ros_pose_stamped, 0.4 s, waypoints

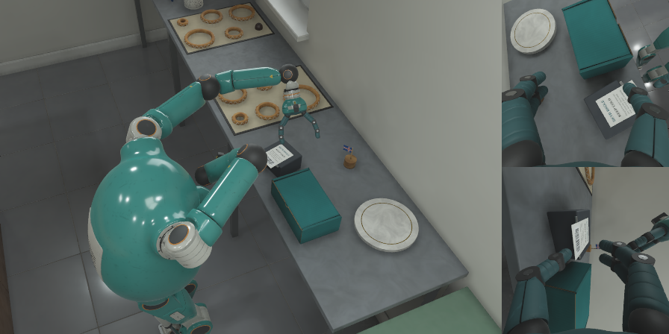R 419 169 112, 93 23 -28, 27 8 96, 40, tips 0 -29 146, 12 28 147, -12 29 147. L 583 142 196, -5 -62 -78, -93 31 -19, 115, tips 0 66 146, 12 -66 147, -12 -66 147. Base. Camera -129 -1010 1548, 27 60 -75, 92 -40 1
right_pose: {position: {x: 0.4191, y: 0.1689, z: 0.1115}, orientation: {x: 0.490, y: 0.634, z: 0.469, w: 0.372}}
right_gripper: {position: 0.0405}
right_thumb: {thumb_x: 0.0000, thumb_y: -0.0292, thumb_z: 0.1456}
right_index: {index_x: 0.0115, index_y: 0.0281, index_z: 0.1471}
right_middle: {middle_x: -0.0115, middle_y: 0.0287, middle_z: 0.1468}
left_pose: {position: {x: 0.5832, y: 0.1423, z: 0.1958}, orientation: {x: 0.529, y: -0.782, z: 0.258, w: 0.204}}
left_gripper: {position: 0.1148}
left_thumb: {thumb_x: 0.0000, thumb_y: 0.0663, thumb_z: 0.1457}
left_index: {index_x: 0.0115, index_y: -0.0655, index_z: 0.1470}
left_middle: {middle_x: -0.0115, middle_y: -0.0657, middle_z: 0.1466}
base: {forward: 0.0000, left: 0.0000, turn_left: 0.000}

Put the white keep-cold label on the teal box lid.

right_pose: {position: {x: 0.4369, y: 0.1744, z: 0.0810}, orientation: {x: 0.481, y: 0.625, z: 0.480, w: 0.384}}
right_gripper: {position: 0.0248}
right_thumb: {thumb_x: 0.0000, thumb_y: -0.0211, thumb_z: 0.1456}
right_index: {index_x: 0.0115, index_y: 0.0184, index_z: 0.1471}
right_middle: {middle_x: -0.0115, middle_y: 0.0207, middle_z: 0.1468}
left_pose: {position: {x: 0.5832, y: 0.1423, z: 0.1959}, orientation: {x: 0.529, y: -0.782, z: 0.258, w: 0.205}}
left_gripper: {position: 0.1154}
left_thumb: {thumb_x: 0.0000, thumb_y: 0.0663, thumb_z: 0.1456}
left_index: {index_x: 0.0115, index_y: -0.0659, index_z: 0.1469}
left_middle: {middle_x: -0.0115, middle_y: -0.0659, middle_z: 0.1473}
base: {forward: 0.0001, left: 0.0002, turn_left: 0.000}
